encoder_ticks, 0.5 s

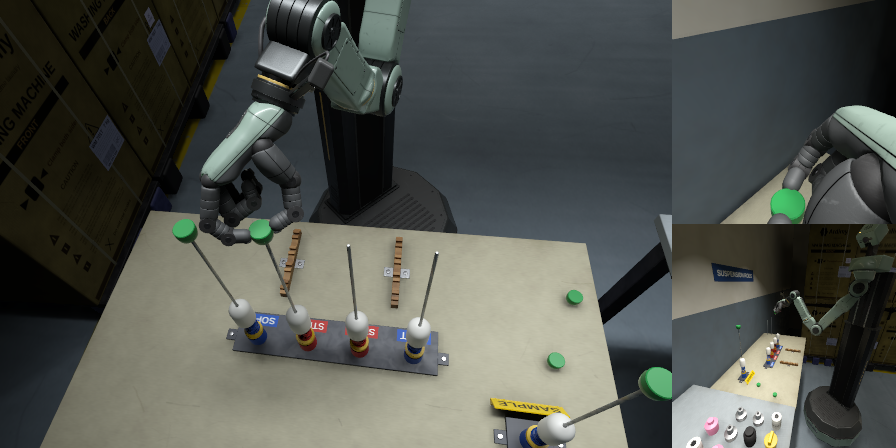R joints 60 29 117 -8 -97 57, 406 -559 439, 55 -19 -81, -33 -94 0, 12, tips 24 35 128, 24 77 131, 8 54 76, -13 52 67. Torso joints 698. Base. Camera 712 -630 888, -48 28 -83, 60 79 -8
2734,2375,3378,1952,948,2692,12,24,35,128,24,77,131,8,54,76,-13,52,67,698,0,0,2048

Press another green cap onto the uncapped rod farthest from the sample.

2733,2350,3367,1952,984,2698,0,25,46,124,26,65,125,8,54,76,-13,52,67,698,0,0,2048
